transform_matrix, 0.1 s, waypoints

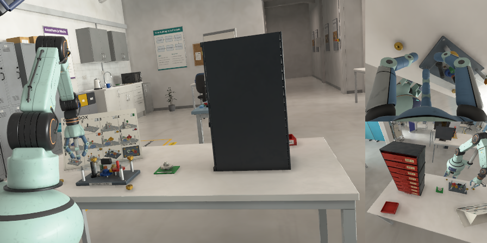R 339 386 117, 0 0 -100, 47 -88 0, 40, tips 0 -28 147, 24 14 146, -25 14 147. Base. Camera -524 -1008 472, 75 64 -16, 63 -77 -12
matrix: 0.881 0.472 0.003 0.339 0.472 -0.881 0.000 0.386 0.002 0.002 -1.000 0.117; gripper: 0.040; thumb: 0.000 -0.028 0.147; index: 0.024 0.014 0.146; middle: -0.025 0.014 0.147
base: 0.000 0.000 0.000

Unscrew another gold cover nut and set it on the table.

matrix: 0.968 0.249 0.000 0.354 0.249 -0.968 -0.003 0.375 -0.001 0.003 -1.000 0.116; middle: -0.024 0.014 0.146
